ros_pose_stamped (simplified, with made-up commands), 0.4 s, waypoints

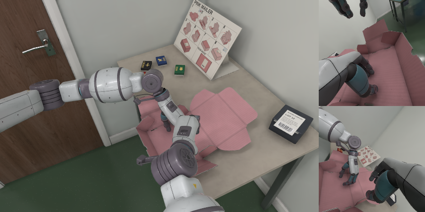R 724 -91 209, 40 14 -91, 74 54 41, 34, tips 22 30 153, 30 84 155, 6 85 155. L 789 73 23, 1 0 -100, -16 99 0, 39, tips 21 -28 153, 30 -88 155, 6 -88 155. Base. Camera 390 -424 864, 39 57 -72, 78 -62 -7
right_pose: {position: {x: 0.7243, y: -0.0913, z: 0.2088}, orientation: {x: 0.452, y: 0.865, z: 0.160, w: 0.147}}
right_gripper: {position: 0.0341}
right_thumb: {thumb_x: 0.0217, thumb_y: 0.0303, thumb_z: 0.1533}
right_index: {index_x: 0.0297, index_y: 0.0844, index_z: 0.1551}
right_middle: {middle_x: 0.0057, middle_y: 0.0850, middle_z: 0.1546}
left_pose: {position: {x: 0.7890, y: 0.0728, z: 0.0234}, orientation: {x: -0.083, y: 0.997, z: -0.001, w: 0.006}}
left_gripper: {position: 0.0386}
left_thumb: {thumb_x: 0.0214, thumb_y: -0.0285, thumb_z: 0.1534}
left_index: {index_x: 0.0297, index_y: -0.0875, index_z: 0.1547}
left_middle: {middle_x: 0.0060, middle_y: -0.0876, middle_z: 0.1548}
base: {forward: 0.0000, left: 0.0000, turn_left: 0.000}

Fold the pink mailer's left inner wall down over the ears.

right_pose: {position: {x: 0.7547, y: -0.0809, z: 0.1825}, orientation: {x: 0.331, y: 0.931, z: 0.111, w: 0.105}}
right_gripper: {position: 0.0321}
right_thumb: {thumb_x: 0.0216, thumb_y: 0.0318, thumb_z: 0.1528}
right_index: {index_x: 0.0297, index_y: 0.0844, index_z: 0.1541}
right_middle: {middle_x: 0.0057, middle_y: 0.0840, middle_z: 0.1546}
left_pose: {position: {x: 0.7883, y: 0.0729, z: 0.0043}, orientation: {x: -0.083, y: 0.997, z: -0.010, w: 0.004}}
left_gripper: {position: 0.0354}
left_thumb: {thumb_x: 0.0234, thumb_y: -0.0318, thumb_z: 0.1526}
left_index: {index_x: 0.0308, index_y: -0.0875, index_z: 0.1547}
left_middle: {middle_x: 0.0060, middle_y: -0.0870, middle_z: 0.1545}
base: {forward: 0.0002, left: 0.0000, turn_left: 0.000}
